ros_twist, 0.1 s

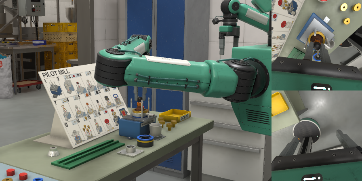R 417 -284 304, 0 0 -100, 0 -100 0, 110. L 480 263 150, 0 0 -100, -79 -61 0, 19. Camera -549 1366 440, 68 -71 -17, -72 -69 0

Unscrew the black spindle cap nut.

right_twist: {linear: {x: 0.000, y: 0.001, z: 0.000}, angular: {x: 0.00, y: 0.00, z: 0.00}}
right_gripper: {position: 0.110}
left_twist: {linear: {x: 0.001, y: 0.001, z: 0.000}, angular: {x: -0.05, y: 0.05, z: 2.19}}
left_gripper: {position: 0.000}
